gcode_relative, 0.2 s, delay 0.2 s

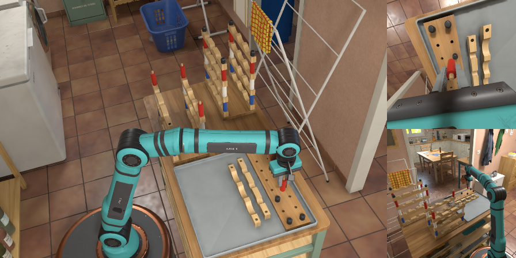R 808 -7 993, 0 0 -100, -95 -32 0, 21. Base. Camera 610 -987 2300, -9 70 -71, 100 4 -8

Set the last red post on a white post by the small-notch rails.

G91 G1 X-37.3 Y20.0 Z20.8 A0.0 B0.0 C0.0 S0.0
